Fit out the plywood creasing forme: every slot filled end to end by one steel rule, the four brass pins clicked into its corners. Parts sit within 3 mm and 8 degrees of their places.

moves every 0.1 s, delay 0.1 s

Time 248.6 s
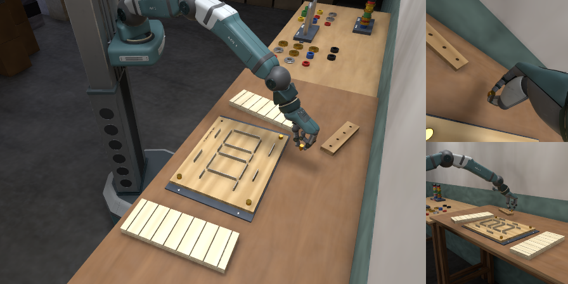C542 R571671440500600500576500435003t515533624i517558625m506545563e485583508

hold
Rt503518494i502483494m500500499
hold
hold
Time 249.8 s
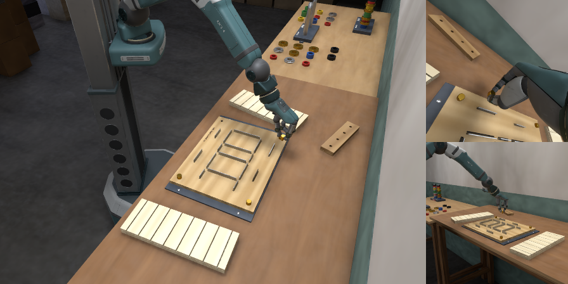C542 R557671453501600499576499436003t516533624i516558626m506545563e479564513

R456500534501501501500
R456500534
R456500535
R456500535
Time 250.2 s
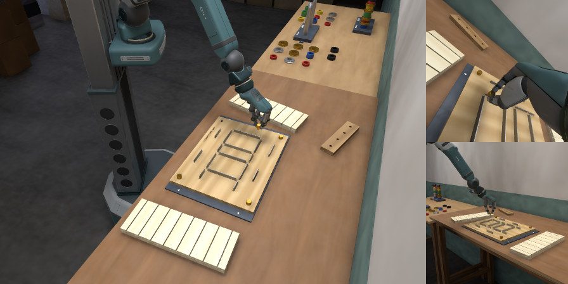C542 R538671467501600500576499435003t516533624i516558626m506545563e472550520

R457501534
R457502534
R458503533501501500500t501517494i503482493
R463508529
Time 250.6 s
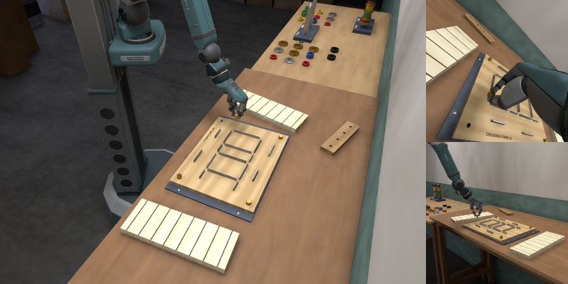C542 R517671484500600499576499435003t516533624i516558626m506545563e464541525

R471513522
R483518513500500501500
R494518505
R499511501
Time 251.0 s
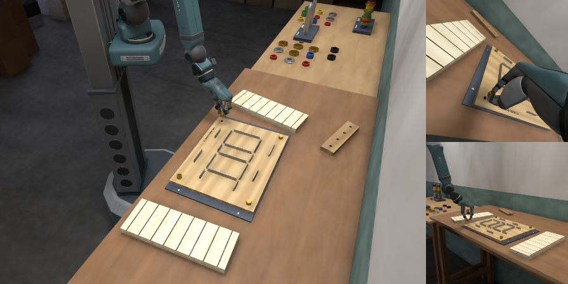C542 R507676492501600500575499434003t516533624i516558626m506545563e463540526

R500504500
hold
hold
R500501499
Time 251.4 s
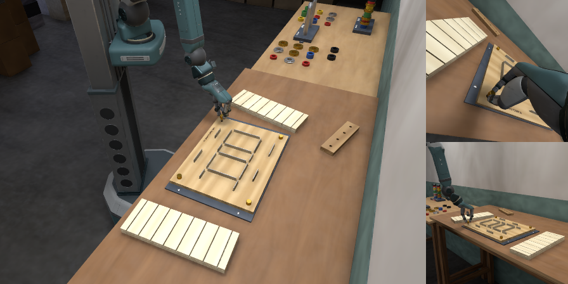C542 R507679492500600500575500434003t516533624i516558626m506545563e465542524

R500502498
R500503499
R500503500
R500503500
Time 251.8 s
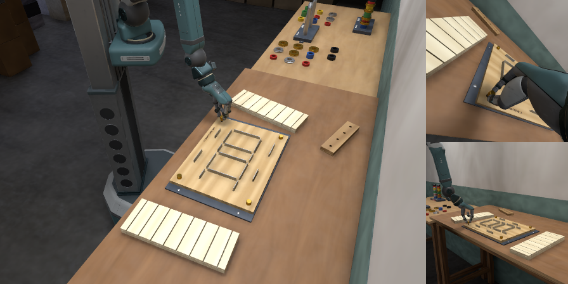C542 R507680492500600500575500434003t516533624i516558626m506545563e465542524

R500503500
R500506500
R500508500
R500508500
